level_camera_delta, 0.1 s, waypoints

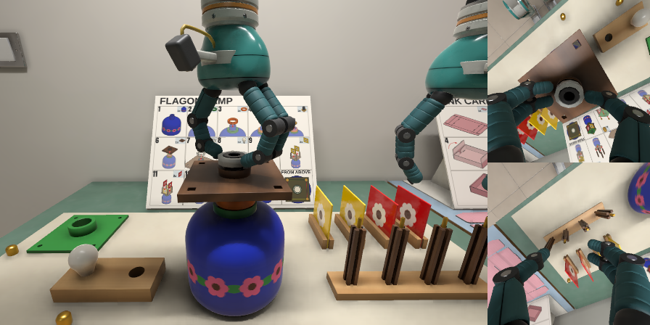R 249 95 264, 0 100 0, -89 -1 46, 58, tips 0 -38 146, 12 36 147, -12 37 146. L -12 85 281, 1 100 -1, -81 1 59, 42, tips 0 30 130, 12 -29 131, -12 -29 131. Base. Head 0 17. Camera 280, 0 30 96, 100 0 0

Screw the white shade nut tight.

R501501499500500500499t500500500i500500500m500500500 L501501499500501500494t500494500i500505500m500505500 B500500500 E498500
